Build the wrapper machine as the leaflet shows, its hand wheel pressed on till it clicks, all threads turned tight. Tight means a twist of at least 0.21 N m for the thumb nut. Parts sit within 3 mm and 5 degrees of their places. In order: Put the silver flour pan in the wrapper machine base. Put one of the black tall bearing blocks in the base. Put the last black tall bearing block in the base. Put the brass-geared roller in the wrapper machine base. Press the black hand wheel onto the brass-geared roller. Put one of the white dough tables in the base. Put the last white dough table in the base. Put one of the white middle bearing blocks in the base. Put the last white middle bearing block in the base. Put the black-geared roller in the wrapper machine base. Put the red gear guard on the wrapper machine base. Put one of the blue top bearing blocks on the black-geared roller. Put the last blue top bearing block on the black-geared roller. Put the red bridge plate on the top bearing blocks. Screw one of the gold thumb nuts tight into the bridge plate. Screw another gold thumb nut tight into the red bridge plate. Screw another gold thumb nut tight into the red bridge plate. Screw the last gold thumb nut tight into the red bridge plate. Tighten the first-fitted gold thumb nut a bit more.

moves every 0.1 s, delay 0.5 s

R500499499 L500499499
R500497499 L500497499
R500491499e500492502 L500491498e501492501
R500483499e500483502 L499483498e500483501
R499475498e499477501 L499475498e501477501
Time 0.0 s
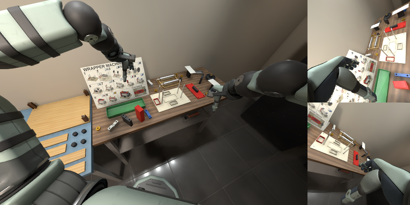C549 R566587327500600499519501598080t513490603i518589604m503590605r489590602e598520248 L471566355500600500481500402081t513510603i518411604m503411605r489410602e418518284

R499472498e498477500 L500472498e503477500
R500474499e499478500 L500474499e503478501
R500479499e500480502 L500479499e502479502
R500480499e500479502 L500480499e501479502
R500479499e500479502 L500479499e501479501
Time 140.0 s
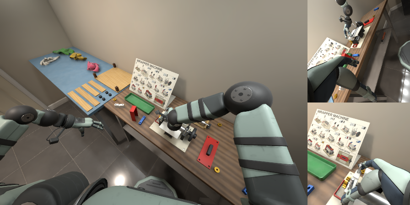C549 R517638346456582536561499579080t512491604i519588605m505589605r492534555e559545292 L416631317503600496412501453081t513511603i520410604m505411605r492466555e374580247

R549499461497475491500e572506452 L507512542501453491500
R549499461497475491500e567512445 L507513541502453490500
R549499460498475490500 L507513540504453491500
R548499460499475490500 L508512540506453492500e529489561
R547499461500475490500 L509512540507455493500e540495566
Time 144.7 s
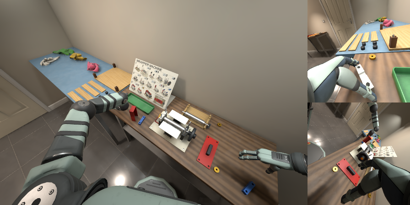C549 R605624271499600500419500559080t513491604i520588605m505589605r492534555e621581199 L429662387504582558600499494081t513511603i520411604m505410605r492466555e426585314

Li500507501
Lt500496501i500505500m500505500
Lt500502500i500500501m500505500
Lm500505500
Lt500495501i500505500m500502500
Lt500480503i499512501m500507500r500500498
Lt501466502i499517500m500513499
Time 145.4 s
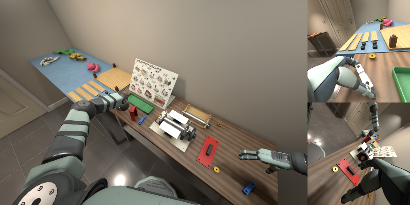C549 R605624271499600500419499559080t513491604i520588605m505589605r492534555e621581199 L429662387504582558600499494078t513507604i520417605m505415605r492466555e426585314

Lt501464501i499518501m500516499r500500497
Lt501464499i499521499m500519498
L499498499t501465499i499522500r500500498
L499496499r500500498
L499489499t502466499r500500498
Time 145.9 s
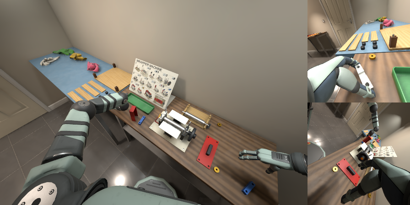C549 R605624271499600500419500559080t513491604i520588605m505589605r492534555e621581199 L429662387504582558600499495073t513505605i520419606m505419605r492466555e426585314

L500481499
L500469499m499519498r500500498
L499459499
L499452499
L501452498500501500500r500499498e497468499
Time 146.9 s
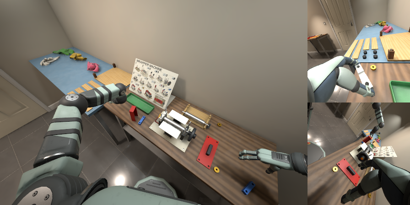C549 R605624271499600500419500559080t513491604i520588605m505589605r492534555e621581199 L429642387504581558600499494070t513502605i520419605m505419605r492466549e422575314

L548493473499526500500e506470493
L549494473499526500500e503480494
L550494474500527500500
L550494474500527499500
L549494474500526499500
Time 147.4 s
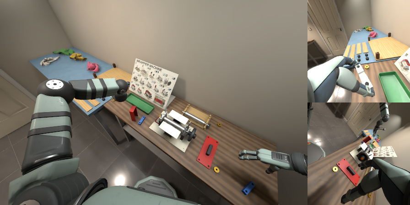C549 R605624271499600500419500559080t513491604i520588605m505589605r492534555e621581199 L444628379519581555595500468070t513502605i520419605m505419605r492465547e420557312

L549494474500526500500t502467500
L551493474500527500500
L550493474500527500500
L550493474500527499500e501503502
L550493474500527499500e504505504
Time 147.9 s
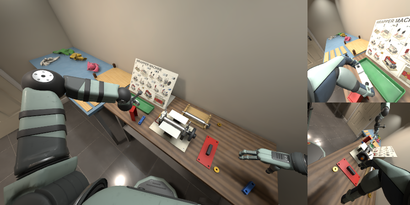C549 R605624272499600500419499559080t513491604i520588605m505589605r492534555e621581199 L471625365542582540569500428070t513502605i520419605m505419605r492464547e421546309

L550494475500527500500e509504505
L550494475500527500500e514503506
L552493474500527500500e517503507
L551492474500526499500
L551493474500526499500
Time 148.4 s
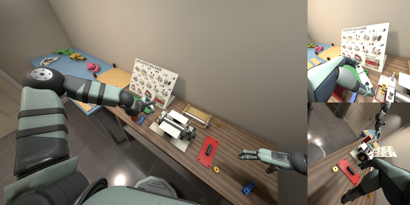C549 R605624272499600500419499559080t513491604i520588605m505589605r492534555e621581199 L499622350556582515526500403071t513503605i520420605m505419605r492464547e423545309

L550494475500526500500
L550495476500526500500
L543500479500522500500
L533504483500517499500
L519508489500511499500
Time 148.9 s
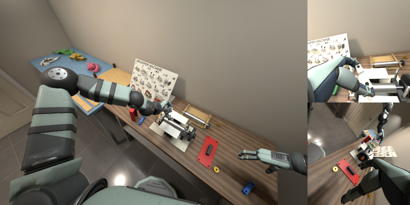C549 R605624272499600500419499559080t513491604i520588605m505589605r492534555e621581199 L526619335556582487478500403071t513503605i520420605m505419605r492464547e431546312

L507508495500505500500
L500506498
hold
Lt503467500i498522500
L499499499
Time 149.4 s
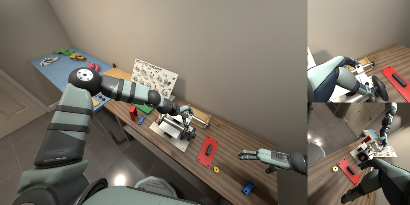C549 R605624272499600500419499559080t513491604i520588605m505589605r492534555e620581199 L548619324547582467443500418071t513503605i520420605m505419605r492464547e447548315

hold
L499499499
hold
hold
L498500499t501468500
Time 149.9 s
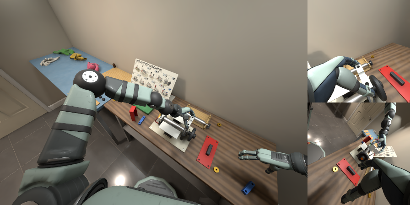C549 R605624272499600500419499559080t513491604i520588605m505589605r492534555e621581199 L550621323545582465439500420071t513503605i520420605m505419605r492464547e449550315

L498501498501500500500
L498502498502500500500
L499502498503499500500
L499501498t500468500
hold
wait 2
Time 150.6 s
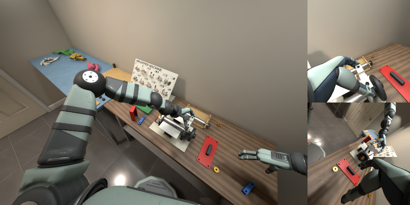C549 R605624272499600500419499559080t513491604i520588605m505589605r492534555e620581199 L550622323545582466439500420071t514503605i519420605m505419605r492464547e449550315

hold
L498501500
L498503500t499468500i499523500
L498505499500501500500
L499507499e500510503
L499506499e500510503
L498504499e501505501
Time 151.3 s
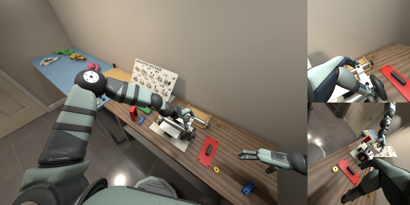C549 R605624272499600500419499559080t513491604i520588605m505589605r492534555e620581199 L550622322546583468440502420071t513503605i519420605m505419605r492464547e450550315

hold
L499500499
hold
hold
hold
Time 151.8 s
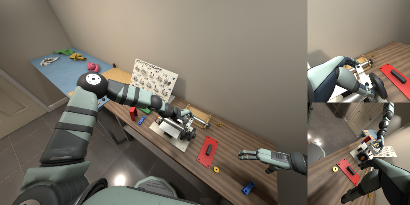C549 R605624272499600500419499559080t513491604i520588605m505589605r492534555e620581199 L550625323545583468439502420070t512503605i520420605m505419605r492464547e450554316

L498501499499500500500
L498503499
L499505499499500500500t502469500
L499507499498499500500
hold
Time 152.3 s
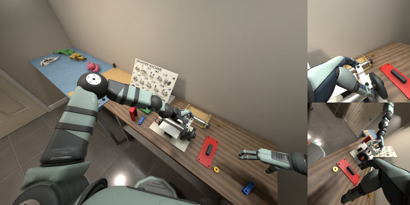C549 R605624272499600500419499559080t513491604i520588605m505589605r492534555e620581199 L550626323545583468440502420070t512503605i520420605m505419605r492464547e450553316

L498502499
hold
hold
hold
hold
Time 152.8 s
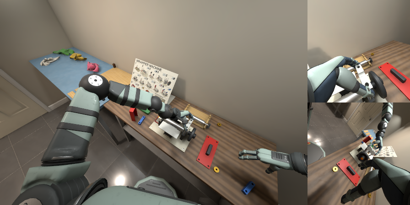C549 R605624272499600500419499559080t513491604i520588605m505589605r492534555e620581199 L550628323546582466440500420070t512503605i520420605m505420605r492464547e450555316

L498501499
L498504499
L499511499
L499518498
L499521499
L498522499
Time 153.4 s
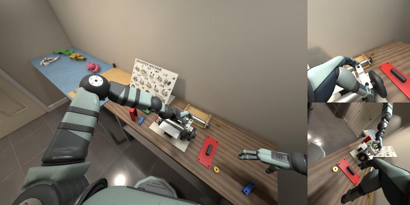C549 R605624272499600500419499559080t513491604i520588605m505589605r492534555e620581199 L550629323545582466440500420070t512503605i520420605m505420605r492464547e450555316

L498518499t503469501
L498513498
L499508498
L499504498
hold
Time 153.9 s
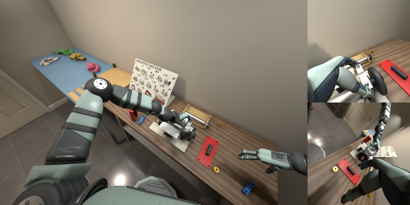C549 R605624272499600500419499559080t513491604i520588605m505589605r492534555e620581199 L550636323545582466440500420071t512503605i520420605m505420605r492464547e451560317

hold
hold
L498500499
L498501499
L498502499
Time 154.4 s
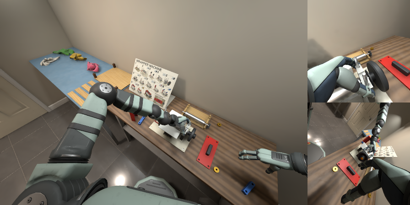C549 R605624271499600500419499559080t513491604i520588605m505589605r492534555e620581199 L550642322546582466440500420071t513504605i520420605m505420605r492464547e453565318

hold
L499502499
hold
hold
Lt500484502i499511501m500509500
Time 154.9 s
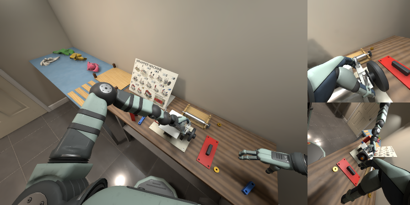C549 R605624272499600500419499559080t513491604i520588605m505589605r492534555e620581199 L550642323546582466440500420071t513504605i520420605m505420605r492464547e453565318

Lt499500500i500500501m500500501
Lt500501500i500499500m500499500
hold
Lt500499500i499500500m500500499
Lt500499500i500499500m500499500
Lt500502499i500496500m500496500
Lm500496500
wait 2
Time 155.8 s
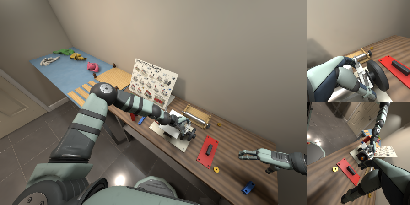C549 R605624272499600500419499559080t513491604i520588605m505589605r492534555e621581199 L550643323546582466440500420077t514507604i520418605m506418605r492464547e453565318

Lt500499500
Lt500498501
hold
hold
hold
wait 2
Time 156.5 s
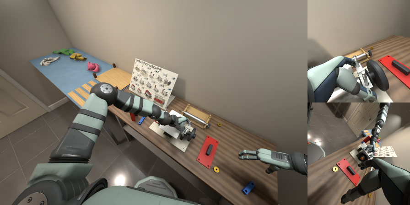C549 R605624272499600500419499559080t513491604i520588605m505589605r492534555e620581199 L550643323545582466440500420081t514509603i520414605m506414605r492464547e453565318

Lt499499500
hold
hold
hold
hold
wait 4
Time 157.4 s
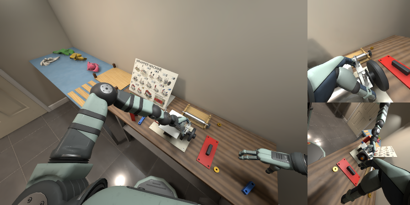C549 R605624272499600500419499559080t513491604i520588605m505589605r492534555e620581199 L550643323545582466440500420081t513507604i520414605m506414605r492464547e453565318

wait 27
Ri499500500r500499504
Rt500499500i499501500m499500500r499501521
Ri498501500m498501500r498523542
Rt500499500r497546542
Rr499553523
Rr500532505
Rr500517498
hold
Rt500504501i500497501m500497500r500497499 L499498499
Rt500508501i500493501m500493500r500491500 L499495499
